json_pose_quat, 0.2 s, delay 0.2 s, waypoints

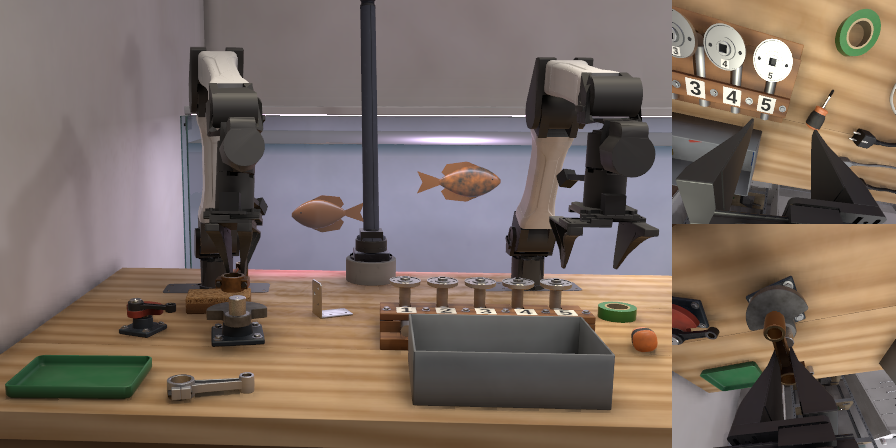R 374 -231 104, 28 -2 -96, 7 100 -1, 16. L 399 297 128, 0 -1 -100, 4 100 -1, 75. Camera 1541 -118 387, -98 3 -17, 3 100 0
{"right": {"position": [0.374, -0.231, 0.104], "rotation": [0.141, 0.033, 0.989, -0.007], "gripper": 0.016}, "left": {"position": [0.399, 0.297, 0.128], "rotation": [0.002, -0.020, -1.000, 0.005], "gripper": 0.075}}

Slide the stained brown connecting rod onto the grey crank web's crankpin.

{"right": {"position": [0.360, -0.243, 0.101], "rotation": [0.141, 0.033, 0.989, -0.012], "gripper": 0.006}}
